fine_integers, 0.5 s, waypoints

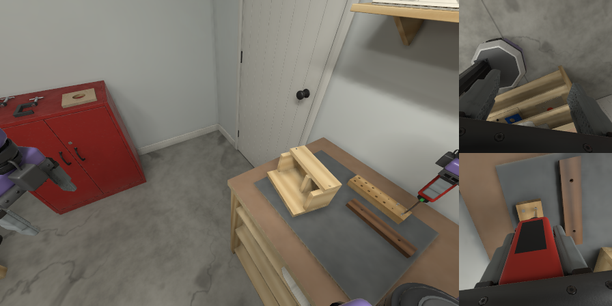R 282 -711 199, 0 0 -100, -25 97 0, 46. L 421 280 322, 0 0 -100, 93 -37 0, 88. Base. Head -15 43. Camera 130 -23 656, 70 -19 -68, -27 -96 0
28164,-71148,19872,3962,-31141,23,4612,42123,28039,32155,-25975,-17659,-3,8847,0,0,0,-2699,7501

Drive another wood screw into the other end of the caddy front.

28096,-71114,19162,4015,-31163,24,3641,42111,28097,32140,-26055,-17592,-69,8847,0,-1,10,-2697,7502
